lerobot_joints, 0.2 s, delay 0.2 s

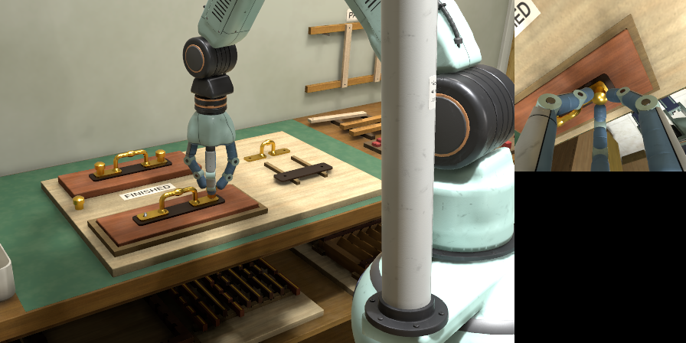R joints -1 31 110 0 33 165, 453 8 77, -1 0 -100, -96 -27 1, 18, tips 0 -19 146, 14 9 147, -14 8 147. Torso joints 285. Base. Camera -360 732 575, 63 -66 -40, -72 -70 2
{"j1.pos": -1.0, "j2.pos": 31.2, "j3.pos": 109.5, "j4.pos": -0.3, "j5.pos": 32.6, "j6.pos": 165.4, "grip.pos": 13, "thumb_x.pos": 0.0, "thumb_y.pos": -18.9, "thumb_z.pos": 146.3, "index_x.pos": 14.4, "index_y.pos": 9.4, "index_z.pos": 146.6, "middle_x.pos": -13.5, "middle_y.pos": 7.5, "middle_z.pos": 147.3, "t1.pos": 285.5, "forward.pos": 0.0, "left.pos": 0.0, "turn_left.pos": 0.0}

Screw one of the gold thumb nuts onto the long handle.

{"j1.pos": -1.1, "j2.pos": 30.8, "j3.pos": 109.7, "j4.pos": -0.5, "j5.pos": 32.4, "j6.pos": 116.3, "grip.pos": 17, "thumb_x.pos": 0.0, "thumb_y.pos": -20.1, "thumb_z.pos": 146.0, "index_x.pos": 17.6, "index_y.pos": 10.2, "index_z.pos": 146.2, "middle_x.pos": -17.7, "middle_y.pos": 10.1, "middle_z.pos": 146.9, "t1.pos": 285.6, "forward.pos": -0.1, "left.pos": 0.0, "turn_left.pos": 0.0}
